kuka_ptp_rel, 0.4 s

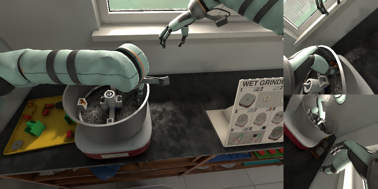R joints 103 61 -72 71 151 -85 -37, 599 -165 331, 21 0 -98, -1 100 0, 50, tips 12 8 104, 18 70 105, 4 71 105. L joints 97 37 -67 117 96 -115 140, 450 -32 238, -1 -15 -99, -100 -1 1, 11, tips 13 -23 105, 13 -54 105, 6 -38 53. Torso joints 219. Base. Camera 159 -8 558, 65 -6 -76, -8 -100 1

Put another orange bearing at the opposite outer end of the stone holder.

R: GRIP(50.6)
L: PTP_REL {A1 -1.31, A2 -0.51, A3 -1.38, A4 0.61, A5 -2.99, A6 0.17, A7 1.22}
L: GRIP(0.0)
